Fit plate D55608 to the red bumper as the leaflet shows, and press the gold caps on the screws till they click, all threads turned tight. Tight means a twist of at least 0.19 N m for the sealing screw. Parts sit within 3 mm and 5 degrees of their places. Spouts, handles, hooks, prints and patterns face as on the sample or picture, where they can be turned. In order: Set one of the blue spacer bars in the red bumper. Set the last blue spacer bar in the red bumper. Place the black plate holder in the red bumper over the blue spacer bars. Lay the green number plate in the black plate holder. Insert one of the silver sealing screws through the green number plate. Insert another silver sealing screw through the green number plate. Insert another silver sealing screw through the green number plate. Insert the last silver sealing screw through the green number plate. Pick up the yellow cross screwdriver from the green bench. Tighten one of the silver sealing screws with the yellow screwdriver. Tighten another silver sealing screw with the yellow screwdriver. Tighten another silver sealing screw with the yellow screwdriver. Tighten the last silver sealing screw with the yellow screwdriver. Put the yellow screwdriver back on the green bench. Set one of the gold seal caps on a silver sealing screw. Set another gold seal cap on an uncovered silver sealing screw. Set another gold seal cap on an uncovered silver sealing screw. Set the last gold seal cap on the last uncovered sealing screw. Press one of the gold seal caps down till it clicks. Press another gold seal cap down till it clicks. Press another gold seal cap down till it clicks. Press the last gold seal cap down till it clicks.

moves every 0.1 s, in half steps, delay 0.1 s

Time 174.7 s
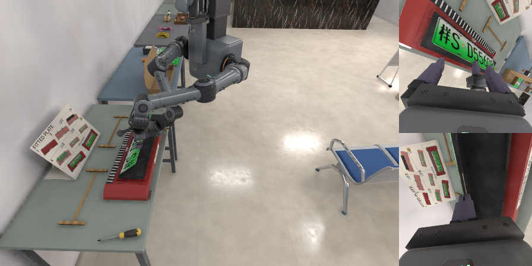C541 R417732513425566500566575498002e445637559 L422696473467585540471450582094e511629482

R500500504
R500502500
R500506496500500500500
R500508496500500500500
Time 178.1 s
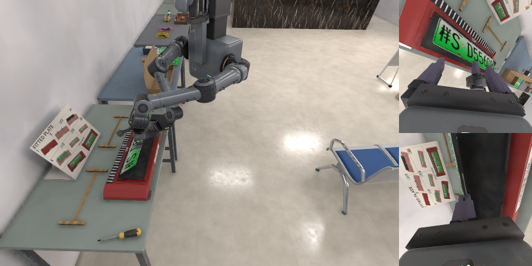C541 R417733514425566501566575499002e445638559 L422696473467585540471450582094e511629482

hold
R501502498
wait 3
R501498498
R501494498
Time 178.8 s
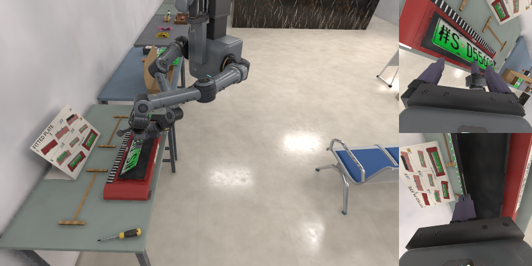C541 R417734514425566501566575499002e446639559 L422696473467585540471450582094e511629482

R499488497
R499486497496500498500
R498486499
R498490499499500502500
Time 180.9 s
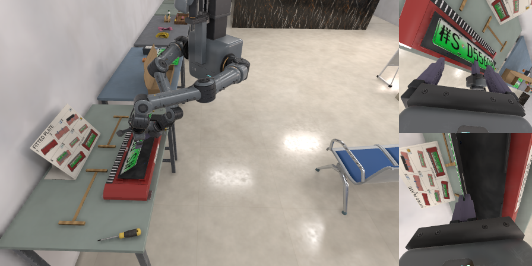C541 R417733514425566501566575499002e445638559 L422696473467585540471450582094e511629482

hold
hold
hold
R500496500
R501492498
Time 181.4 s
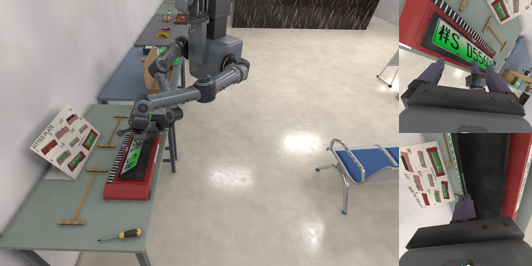C541 R417734514425566502566575499002e446639559 L422696473467585540471450582094e511629482

R500488496e498484499 Le499500502
R499486493e503484499 Le500500500
R497488487499500502500
R498492481497500501500
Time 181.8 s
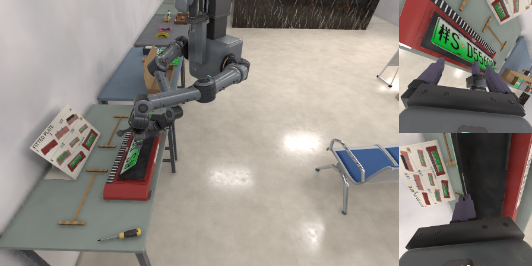C541 R417731512425566500566575498002e446636559 L422696473467585540471450582094e511629482

R498494481
R497496487
R498498495
hold
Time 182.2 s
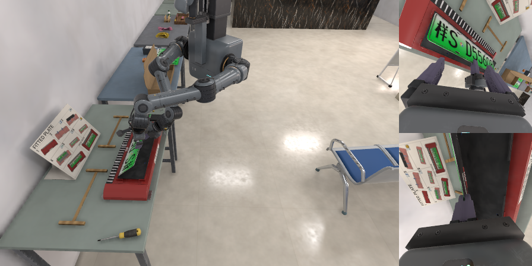C541 R417730509425567500567575497002e447637559 L422696473467585540471450582094e511629482

hold
R501502498
R501506498
R502508501
R501506503
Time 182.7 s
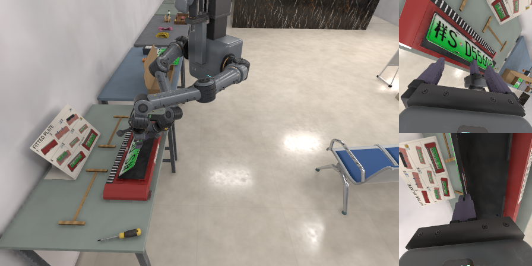C541 R417731509425566500566575497002e447637559 L422696473467585540471450582094e511629482

R499502506
R500500509
R500500504
R500502500502500501500
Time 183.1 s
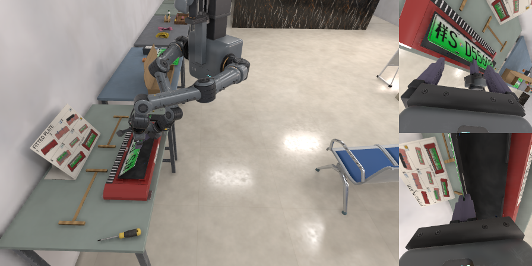C541 R417732510425566500566575497002e447638559 L422696473467585540471450582094e511629482

R499504497
R499506497502500501500
R499506497502500501500e503516499
R502504496e499514502
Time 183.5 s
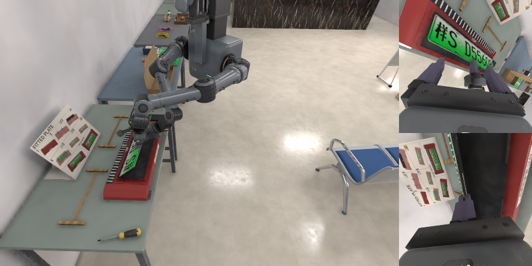C541 R417733510425566500566575498002e447639559 L422696473467585540471450582094e511629482

hold
hold
hold
hold
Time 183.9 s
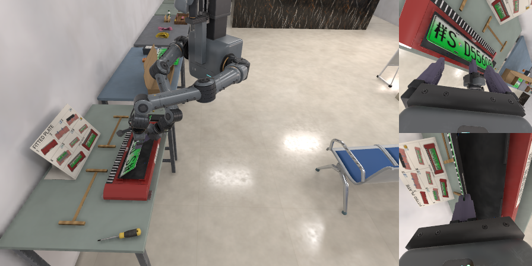C541 R417734509425566501566575498002e447641559 L422696473467585540471450582094e511629482

R498500499500500500528
hold
hold
hold
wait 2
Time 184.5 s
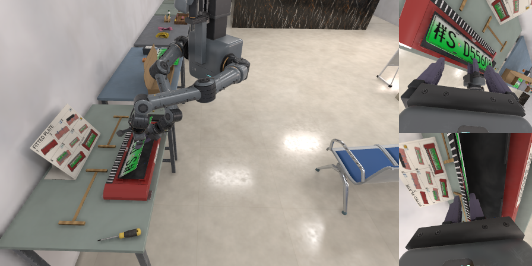C541 R417734509425566501566575498029e447641559 L422696473467585540471450582094e511629482

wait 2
R502500501501500498500
R504502500501500494500
R504508500501500489500
R509516500499500484500
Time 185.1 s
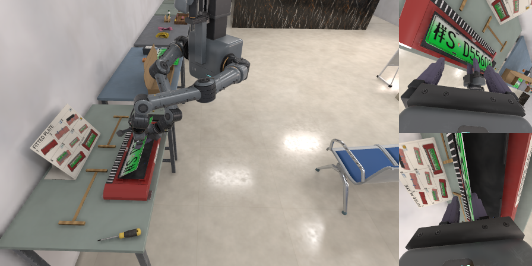C541 R417734509427568501568573499030e447641559 L422696473467585540471450582094e511629482

R513526500500502478500
R516534499501502471500
R518538500499500470500
R516538499498500472500
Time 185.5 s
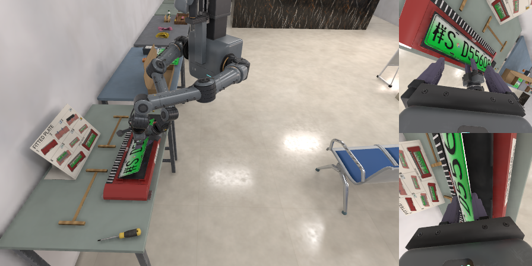C541 R420740509439579502579561498030e441641561 L422696473467585540471450582094e511629482

R513536500500500478500
R509532500500500482500e477522515
R504526500500500487500e479524514
R502518501499500493500
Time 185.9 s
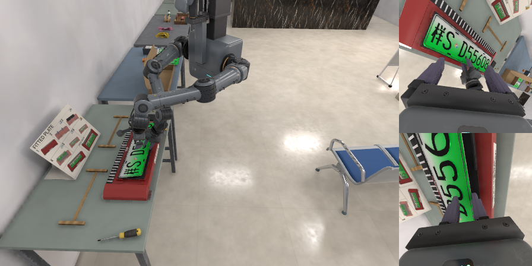C541 R423748509454589501589546498031e435644564 L422696473467585540471451582094e511629482

R502512501500500496500
R500508500499500497500
hold
R500500500
